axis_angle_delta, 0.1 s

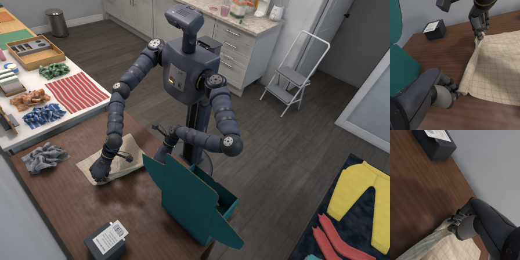R 661 92 41, -1 -18 -98, 96 29 -6, 0, tips 17 32 125, 21 47 125, 5 47 126, -13 47 122, -27 49 109. L 410 173 42, 4 -34 -94, -89 -44 12, 0, tips 15 -43 121, 22 -48 125, 5 -41 122, -12 -47 122, -28 -49 109. Base. Camera 868 768 1057, -55 -44 -71, -70 71 11

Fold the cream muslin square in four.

right position: -0.1 0.3 -0.4; rotation: -0.97 -0.23 -0.01 0.5; gripper: 0.0; thumb: 0.4 4.4 -2.3; index: -0.3 -2.2 -1.2; middle: 0.0 -1.2 -0.7; ring: 0.0 0.0 0.0; little: 0.0 0.1 0.0
left position: 0.0 0.3 -0.5; rotation: -0.81 -0.58 -0.07 0.4; thumb: 0.5 -2.8 -1.8; index: -0.4 2.4 -1.4; middle: 0.0 0.6 -0.4; ring: 0.0 -0.1 0.0; little: 0.1 0.0 0.0
base: 0.0 0.0 0.0
